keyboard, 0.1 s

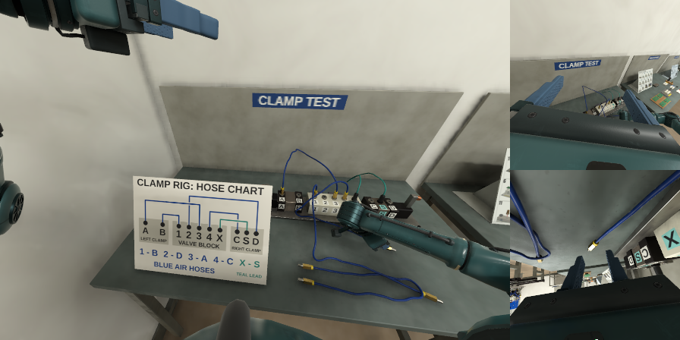R 416 522 328, 71 69 8, -12 1 99, 40. L -103 -22 317, 66 18 73, 74 3 -67, 110. Base. Camera 579, 0 58 81, 100 0 0

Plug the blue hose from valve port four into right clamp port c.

R> d11 f6 w1
